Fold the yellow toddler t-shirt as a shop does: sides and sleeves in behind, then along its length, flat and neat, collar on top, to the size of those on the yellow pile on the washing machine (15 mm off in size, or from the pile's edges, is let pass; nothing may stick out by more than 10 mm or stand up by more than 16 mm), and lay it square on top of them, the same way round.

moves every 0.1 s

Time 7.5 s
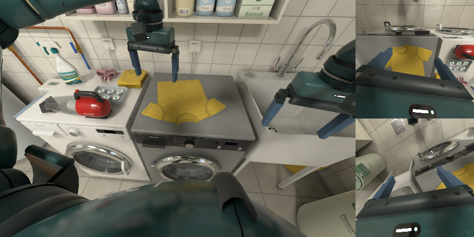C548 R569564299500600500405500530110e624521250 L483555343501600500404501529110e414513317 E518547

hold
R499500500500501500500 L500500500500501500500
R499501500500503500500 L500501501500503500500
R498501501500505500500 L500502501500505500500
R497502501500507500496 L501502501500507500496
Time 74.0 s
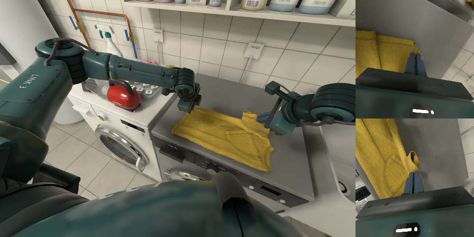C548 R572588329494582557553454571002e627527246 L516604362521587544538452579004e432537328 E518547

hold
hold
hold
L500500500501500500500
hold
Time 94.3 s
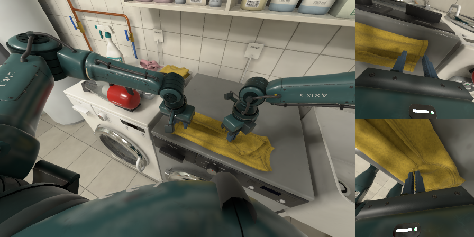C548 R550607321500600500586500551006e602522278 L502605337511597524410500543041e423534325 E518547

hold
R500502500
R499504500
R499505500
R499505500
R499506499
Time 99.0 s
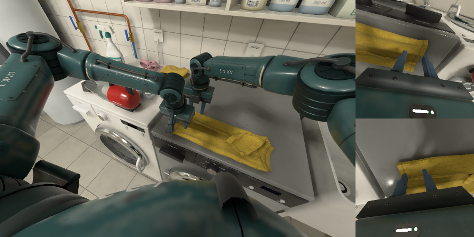C548 R521605357502600505592500461039e561532294 L502605337511597524410500543041e423534325 E518547

R486504510501504500500
R490503508501503500500
R493502505501502500500
R496501503
R499501501
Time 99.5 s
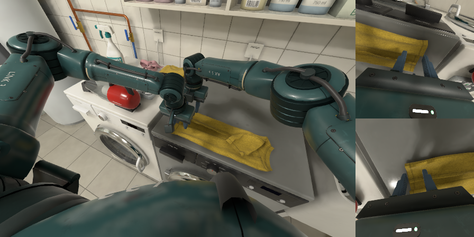C548 R516606361503600506590500457039e552536294 L502605337511597524410500543041e423534325 E518547

hold
hold
hold
R500501500 L500502500
R499503500 L500503500
R499504500 L500505500
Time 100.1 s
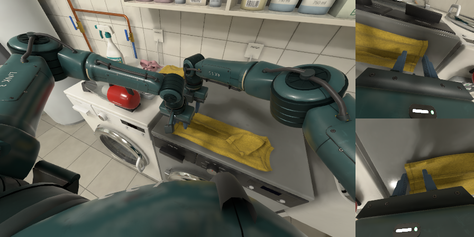C548 R516607361503600506590500457039e552537294 L502606337511597524410500543041e423534325 E518547

R499505500 L500506501
R499505500 L500506501
R499505500 L500506500
R499505500 L500506500
R499505500 L500506500
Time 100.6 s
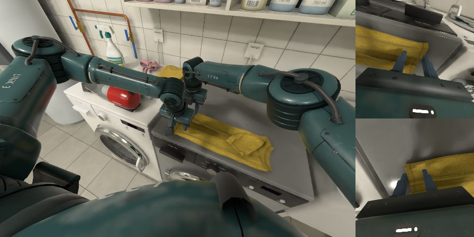C548 R516609361503600506590500457039e551538294 L502609337511597524410500543041e424536325 E518547

R499505500 L500506500
R499505500 L500506500
R500506500 L500506500
R500506500 L500506500
R500505500 L500506500
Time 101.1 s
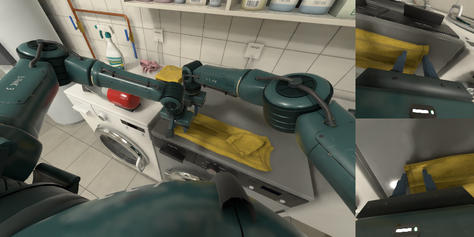C548 R515612361503600506590500457039e551540294 L502612337511597524410500543041e424538326 E518547

R500505500 L500505500
R500506500 L500505500
R500506500 L501506500500500500497
R500505500 L501506500500500500508
R501504500 L500504500
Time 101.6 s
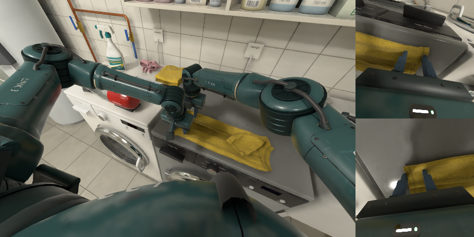C548 R515615361503600506590500457039e550542294 L502615337511597524410500543039e425539326 E518547

R501504500
R500500500 L500499500
R500499500
hold
hold
hold
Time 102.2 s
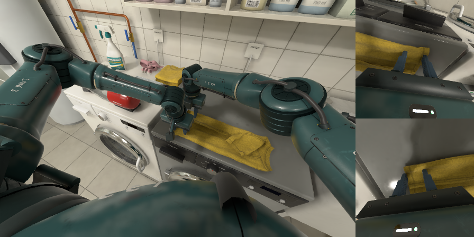C548 R515615361503600506590500457039e550542294 L502615337511597524410500543039e425539326 E518547

hold
R500501500 L500501501
R500502500 L500502501
R500503500 L500503501
R500503500 L500504501
R501503500 L500504501
hold
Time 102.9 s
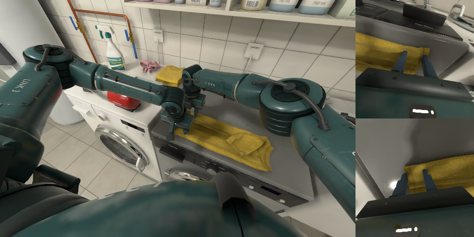C548 R515616361503600507590501457039e550542295 L502616338511596524410500543039e425540326 E518547

R500504500
L500504500
hold
L500504500499500500500
R500504500499500500494 L500504500499500500495
hold
L499504500500500500490
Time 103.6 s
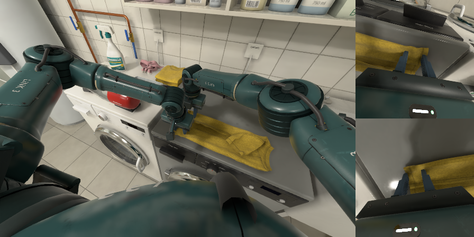C548 R515616361502600506590500457033e549543295 L503616338511597524410500543034e425540326 E518547

R500504500
R500505500500500499497 L499504500499500500505
hold
R500504500
hold
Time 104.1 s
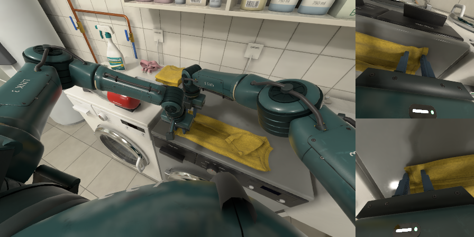C548 R515616361503600506590500457031e549543295 L503616338512597523410500543031e425540326 E518547

R500504500500500500496 L499504500500500501496
hold
hold
hold
R500504500499500500496 L499504500499500500496
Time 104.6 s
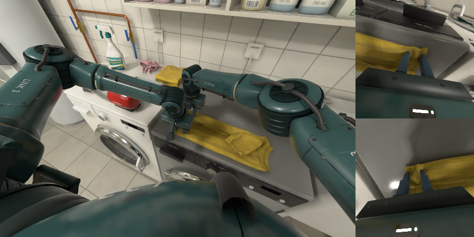C548 R515616361503600507590500457028e549543295 L503616338511596524410500544028e425540326 E518547

hold
hold
R500505500
R500505500500500500496 L499505500500500500496
R500504500
L499504500
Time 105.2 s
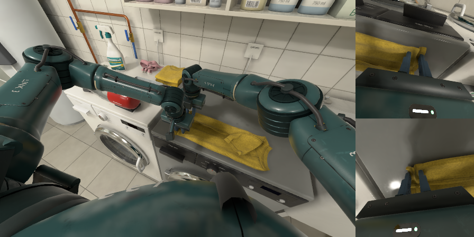C547 R515616361503600506590500456021e549543295 L503616338512596524410500544021e425540326 E518547

hold
R500504499500500500495 L499505500499499501496
hold
L499504500
R500505500
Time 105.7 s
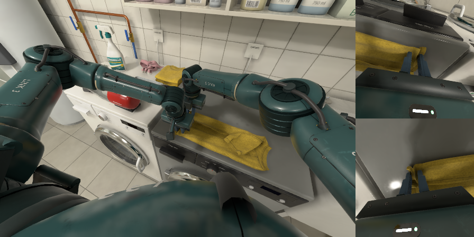C548 R515615361503600507590501456016e550543295 L503616338511597524410500543018e425540326 E518547

R500505500499500500496 L499504500500500500495
R500504500
L499505500
hold
R500504500500500499496 L499504500499500501496
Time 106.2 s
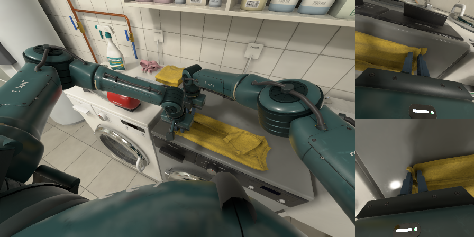C547 R515615361503600506590500456013e549543295 L503616338512596524410500543014e425540326 E518547

R500505500500500499505
R500505500500500500490
L499505500
R500504499499500500504 L499505500500500500497
L499504500500500500505
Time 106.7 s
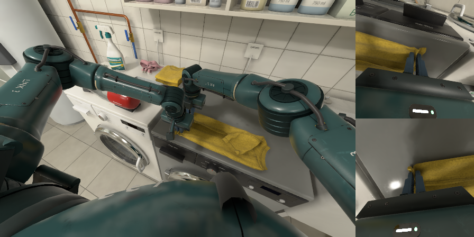C548 R516615361503600506590500456008e549543295 L503616338512596524410500543008e425540326 E518547

L499505500499500500490
R499505500500499500497 L499504500499500500497
hold
R499504500 L500505500500500501503
L500505499500500501497
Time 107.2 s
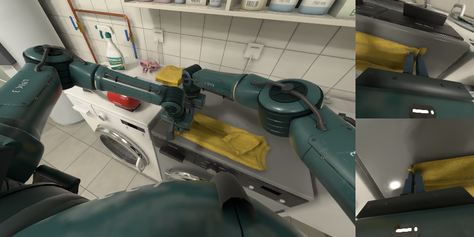C548 R515615361503600506590500457005e549543295 L503616338511596524410500543009e425540326 E518547

L499504499499500500497
L499504500499500500500
R500505500500500500507
R500505500500500500490
L499505500
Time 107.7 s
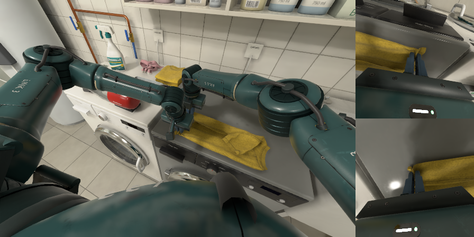C547 R515616361503600507590500457004e549543295 L503616338512596524410500543006e425540326 E518547

R500504500 L499505500499500500490
hold
L499504500
hold
hold
L499505500
hold
R500505500
L499504500
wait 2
R501503499 L500502499500500501500
R502501498 L502500498
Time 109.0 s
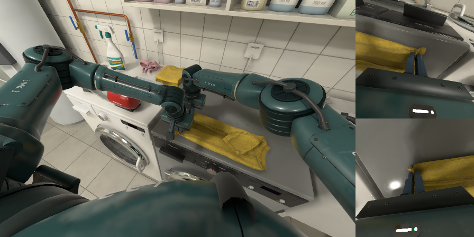C548 R516615361503600507590500457004e550542294 L503615338511596524410500543006e425540326 E518547

R505497497 L504497497
R507493497499500501500 L506493496499500501500
R508490496 L508489495
R509488495 L509487495500499501500
R510485494500500501500 L511486494
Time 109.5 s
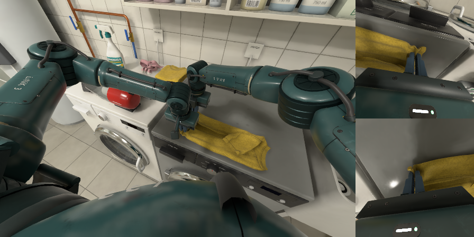C548 R520611358502600506590501457004e557538295 L507610335510597524410499543006e428538327 E518547

R511485494 L512485494501500501500
R512485494500500501500 L512484493501500502500
R512484494501500501500 L511484494
R512484493 L512484494500499501500
R512484493500500502500 L512484494500499502500
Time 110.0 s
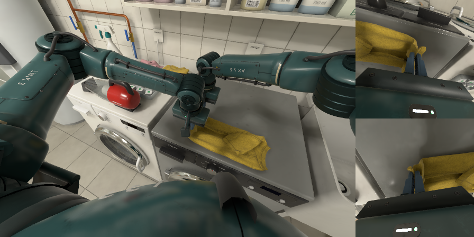C548 R525603355500600507590503457004e568529293 L512603332508597524409497542006e435534328 E518547

R512484494500500502500 L512484493501500502500e516487501
R513484494 L512484493501500501500
R512484493501500502500 L512485493501500502500
R512485493 L513485493
R513486493501500502500 L514486493501499502500
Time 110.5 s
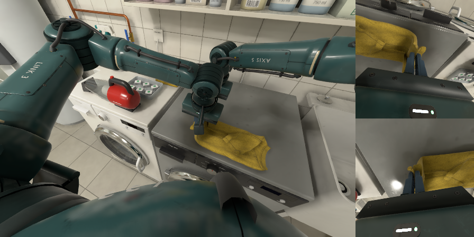C548 R532593351497600509590507457004e578523290 L520593328504596526409493542006e444528328 E518547

R514487493500500502500 L513487493501499502500
R514489492501500502500 L513489493501499502500
R514490492501500502500 L514490492501499502500
R515491492501500503500 L515491491501500502500
R516493492501500503500 L516492491501500503500
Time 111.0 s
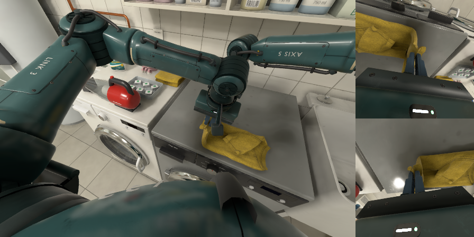C548 R540588347492599511589512457004e588518285 L527588324500596528409488541005e454525327 E518547

R516494491501499503500 L516494491501499503500
R515495492501499503500 L515495492502499503500
R513496493501500502500 L513496493
R511497493501500502500 L511497493501499502500
R508498495 L508498495
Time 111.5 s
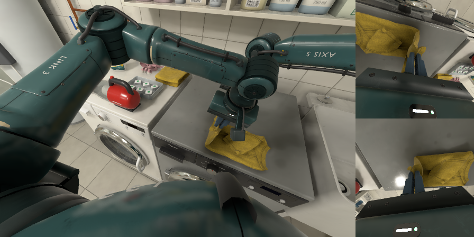C548 R547585343488598513589516458004e598517279 L534585320495595530409483539005e465523325 E518547

R506499497500500501500 L506499497501500501500
R503500499500500501500 L503500499
hold
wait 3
R499500500 L499500500 B500500499
R497500501500499500500 L497500501500499500500e498497500 B500500497
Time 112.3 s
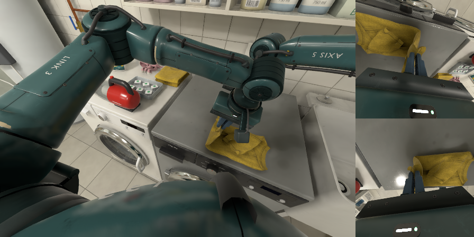C548 R548585342487598513589517458004e600517278 L535585320495595530409483539005e467523325 E518547

R494500502 L495500502500498500500e497496500 B500500494
R491500504500498500500 L493500503500498500500 B500500490
R488500505500497500500 L491500503500497501500 B500500487
R486500505500497500500 L489500504500497501500 B500500484
R484500505500496500500 L487500504500496500500 B500500481
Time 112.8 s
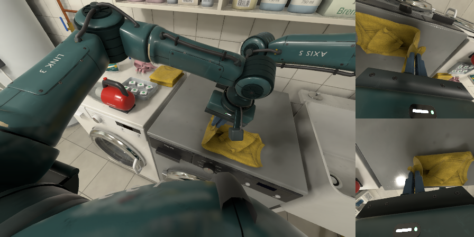C548 R542585345487598512591517462004e595518281 L530585321493595530408482534005e463522325 E518547

R483500506500496500500 L486500504500496500500 B500500479
R481500506500496500500 L485500504500496500500 B500500478
R481500506501496500500 L484500505500495501500 B500500478
R480500506501495500500 L484500505500495500500 B500500478
R481500506500495500500 L485500504500496500500 B500500478
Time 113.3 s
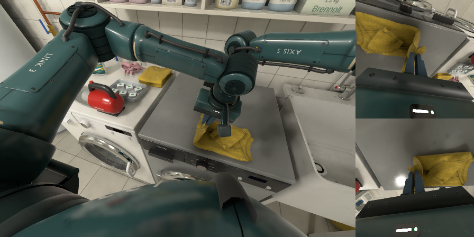C548 R532585348486598511594517470004e587519286 L522585324491595529405483526005e456522326 E518547

R481500505500496501500 L485500503500496500500 B500500479
R483500504500496501500 L486500503500496501500 B500500480
R485500504500496500500 L487500502500496501500 B500500482
R486500503500497500500 L489500502500497500500 B500500484
R489500502500498500500 L491500502500497500500 B500500488
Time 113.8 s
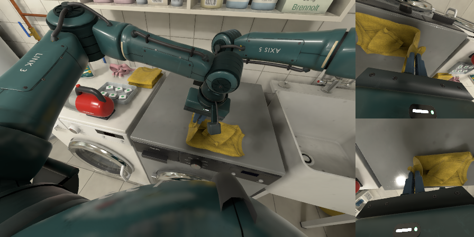C548 R524585350485598510596517476004e580521289 L516585325489595529404483520005e450522327 E518547

R492500501 L494500501 B500500491
R495500501500499500500 L496500501 B500500494
hold
hold
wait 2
R502500499 L502500499
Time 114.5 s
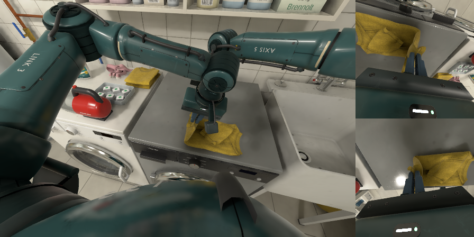C548 R522585350485598510596517477004e579521289 L514586325488595529403482519005e449522327 E518547

R505501498500500501500 L505501498500500501500
R509502497501500502500 L509502497501499502500
R512503496501500503500 L512503496501499503500
R515504496501499504500 L514504495501499504500
R516506496501499505500 L516505495501499504500
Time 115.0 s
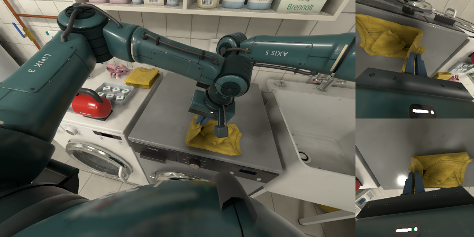C548 R527586349481598511595521478004e585522287 L519587324484594529404478518005e456523327 E518547

R517507495502500505500 L517507495501499504500
R517507494502500504500 L517507494502499503500
R516508494501499504500 L516507494502499503500
R515508495501499505500 L515508495501499504500
R515508496501500505500 L515509495501499504500
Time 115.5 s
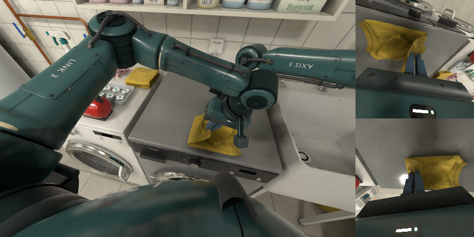C548 R535590346474596513594529479004e597526282 L527590321478592531405472515005e470525324 E518547

R515509495501500504500 L515509495501499504500
R514510495501500504500 L514509495501499504500
R514510496501500504500 L513510496501499504500
R514511496501500504500 L513511496501499504500
R513512495501499504500 L513511496501499503500
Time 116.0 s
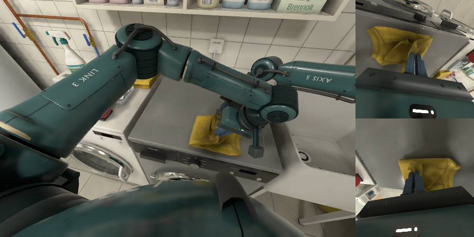C548 R543596343466593515591537480004e606530276 L535596319469590532408464513005e482529320 E518547

R512513496501499504500 L512512496501499503500
R512514496501500504500 L512514496501499504500
R511515497501500504500 L511515496501499504500e521509488
R511515497501500504500 L511514496501499503500e519506488
R509513497501500503500 L509513497501499503500e514508490
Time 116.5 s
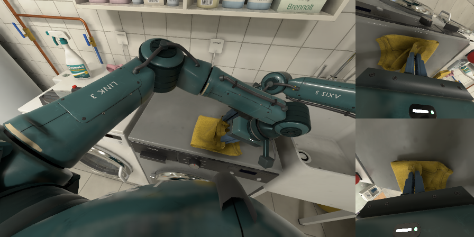C548 R549602342459590517588543482004e611537272 L541602317463587533410458510005e492534315 E518547

R507511497501500502500 L507511498
R505508498500500502500 L505508498501500502500
R504506499 L504506499
R502503500500500501500
hold
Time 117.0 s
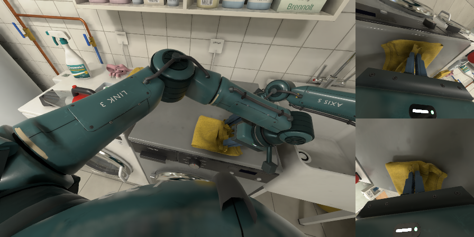C548 R552607341456588517587547482004e613540270 L544607316460585534411455509005e496537312 E518547

hold
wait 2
R500501500 L500501499
R501501500 L500503499
R501502500 L501504499500499501500
R502502500 L501504499
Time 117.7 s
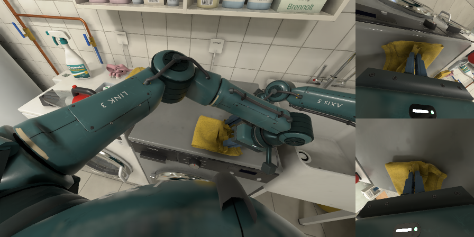C548 R552607341456588517587547482004e613540270 L544608316460585533411455509005e497538311 E518547

R501503501 L501503499
R501502501500499500520 L500503500500500500519
hold
hold
hold
